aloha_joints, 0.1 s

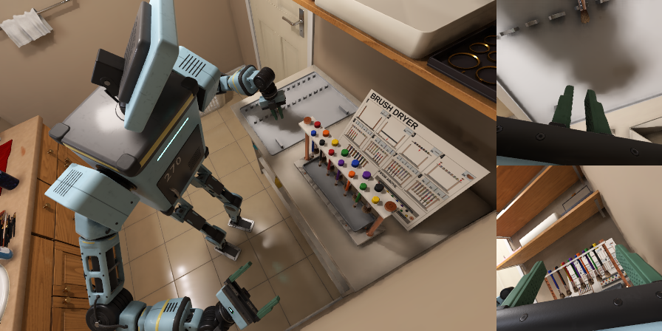R joints 29 50 -28 95 7 46 -111, 506 -249 222, 51 73 45, 86 -41 -31, 99. L joints -14 42 34 135 55 -99 -58, 275 449 77, 23 -4 -97, 91 37 20, 18. Torso joints 475. Base. Camera 632 -273 906, -38 42 -82, 89 41 -20
[-0.241, 0.726, 0.601, 2.352, 0.963, -1.720, -1.016, 0.16, 0.514, 0.865, -0.493, 1.667, 0.120, 0.798, -1.936, 0.90, 0.475, 0.000, 0.000, 0.000]

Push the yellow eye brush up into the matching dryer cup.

[-0.408, 0.742, 0.795, 2.309, 1.041, -1.728, -0.956, 0.16, 0.515, 0.866, -0.492, 1.668, 0.120, 0.796, -1.936, 0.90, 0.475, 0.000, 0.000, 0.000]
